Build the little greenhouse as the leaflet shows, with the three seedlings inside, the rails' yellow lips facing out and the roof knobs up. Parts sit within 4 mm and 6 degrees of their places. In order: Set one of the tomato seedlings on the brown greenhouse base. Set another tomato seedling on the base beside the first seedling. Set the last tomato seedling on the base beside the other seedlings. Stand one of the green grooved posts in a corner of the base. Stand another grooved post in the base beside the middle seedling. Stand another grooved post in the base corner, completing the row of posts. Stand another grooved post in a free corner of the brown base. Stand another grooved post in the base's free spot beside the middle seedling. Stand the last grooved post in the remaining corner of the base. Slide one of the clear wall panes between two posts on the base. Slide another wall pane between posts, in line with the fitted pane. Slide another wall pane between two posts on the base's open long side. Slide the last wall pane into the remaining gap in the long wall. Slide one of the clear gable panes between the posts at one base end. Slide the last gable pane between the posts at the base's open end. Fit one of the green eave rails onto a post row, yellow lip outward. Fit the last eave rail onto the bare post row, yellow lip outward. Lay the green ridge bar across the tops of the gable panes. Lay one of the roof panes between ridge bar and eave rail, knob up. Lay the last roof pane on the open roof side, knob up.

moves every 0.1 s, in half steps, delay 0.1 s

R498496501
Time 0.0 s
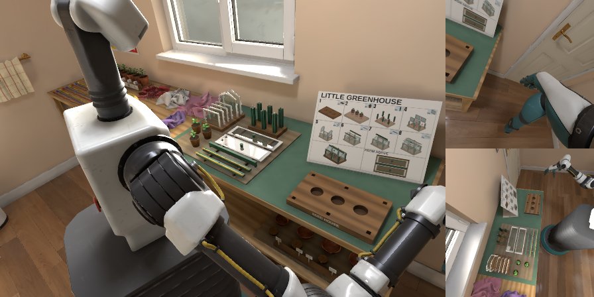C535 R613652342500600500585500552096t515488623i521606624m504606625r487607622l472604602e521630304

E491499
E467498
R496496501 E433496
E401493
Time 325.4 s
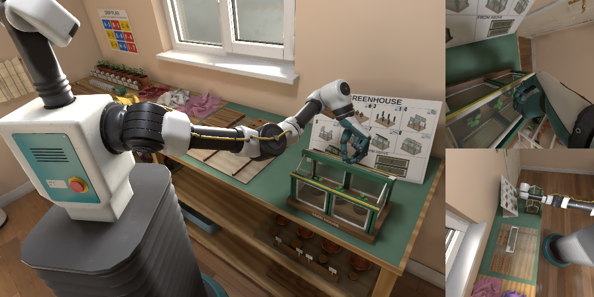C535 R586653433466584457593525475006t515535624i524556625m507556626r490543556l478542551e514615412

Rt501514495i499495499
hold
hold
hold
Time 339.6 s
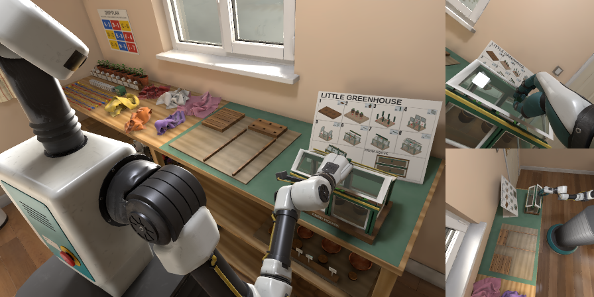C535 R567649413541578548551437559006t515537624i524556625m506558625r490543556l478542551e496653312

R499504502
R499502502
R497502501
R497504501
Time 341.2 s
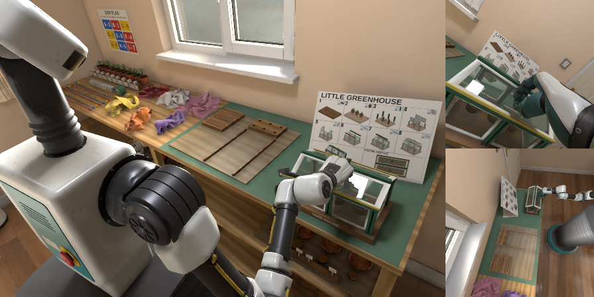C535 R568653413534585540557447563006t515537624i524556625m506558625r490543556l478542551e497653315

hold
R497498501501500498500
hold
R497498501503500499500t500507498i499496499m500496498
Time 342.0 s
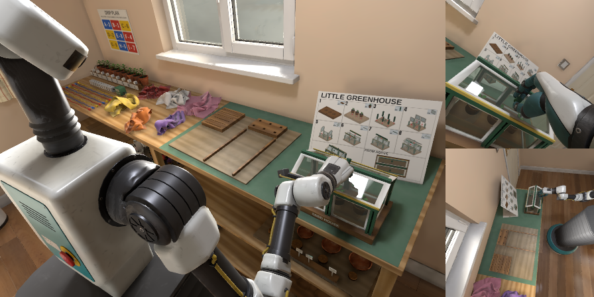C535 R568653414535584542556446562010t515535624i524559625m506561625r490543556l478542551e497653315

R499498502t500490500i500510500m500509500r500499502
Rt500490500i500506500m500504500r500498506l501498505
Rt500492500r500499504l501499504
R497494498t500494501m501499500
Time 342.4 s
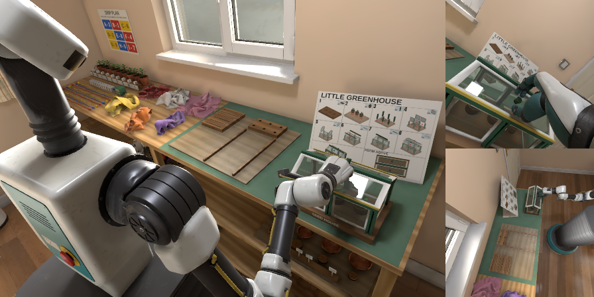C535 R568653414535584542556446562027t515526623i524567625m506568625r490541561l478540555e497653315

R492484493r500498503l501499503
R491468492t500500501
R491450495t500504500r500499503
R485436493l500500502
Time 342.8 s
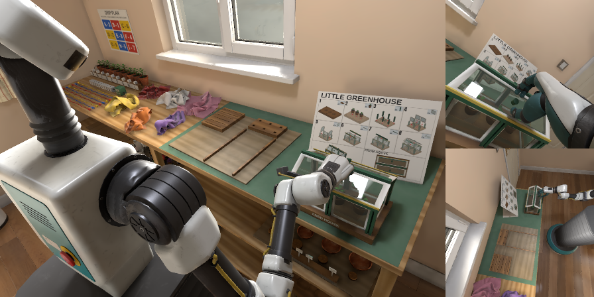C535 R566647412535584542556446562029t515523625i524567625m507567625r490539564l479539558e499652313

R463428485
R441432474t500491500i500510500m500511500r500501501
R425444466t500484500i500517500m500517500r500501501
R425456466r500501501
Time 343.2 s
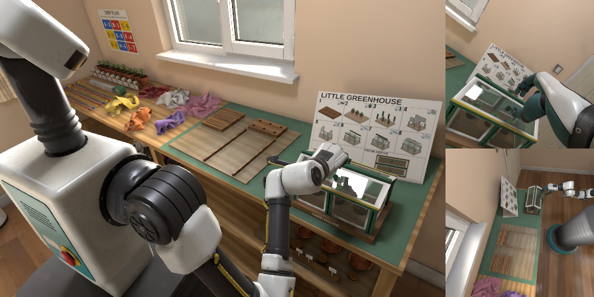C535 R556634407535584542556445562044t515517625i524576626m507577625r490540565l479539559e499651310

R435468473
R453478481
R476488493
hold
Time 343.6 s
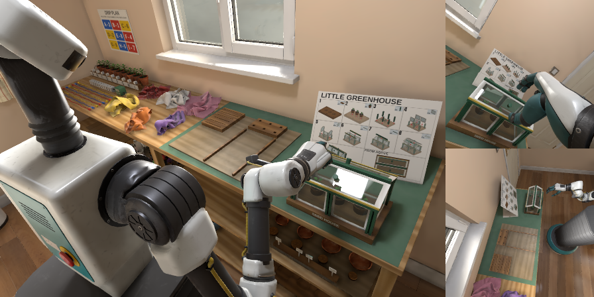C535 R546630402535584542556445562060t515510624i524584625m507584625r490540566l479539559e492654310

hold
hold
hold
R496498502
R495500504
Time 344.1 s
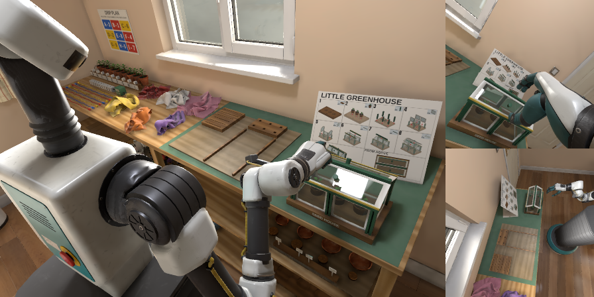C535 R546630402535584542556446562060t515509624i524584625m507584625r490540566l479539559e492654311

hold
R495498504
hold
hold
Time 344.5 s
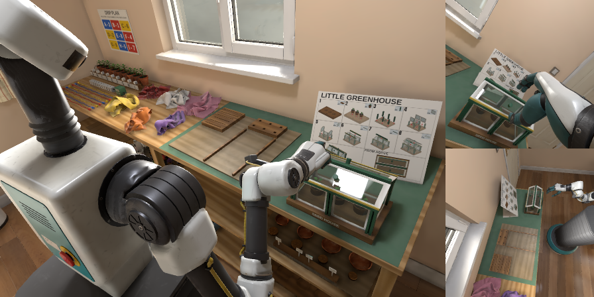C535 R546630403535584542556446562060t515509624i524584625m507584625r490540566l479539559e491655312

hold
hold
hold
hold
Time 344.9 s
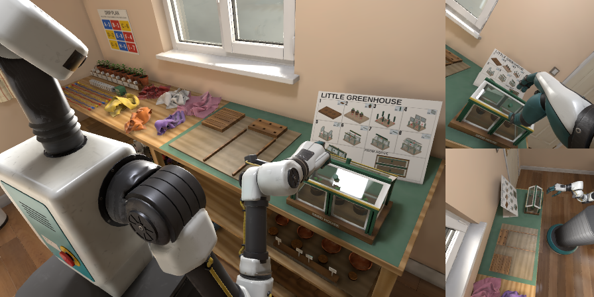C535 R546630403535584542556446562060t515509624i524584625m507584625r490540566l479539559e491655312

hold
hold
hold
hold
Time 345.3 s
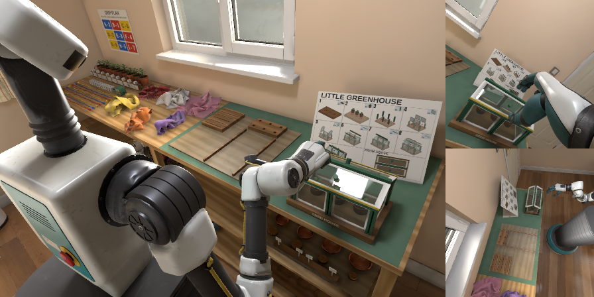C535 R546630403535584542556446562060t515509624i524584625m507584625r490540566l479539559e491655312

done
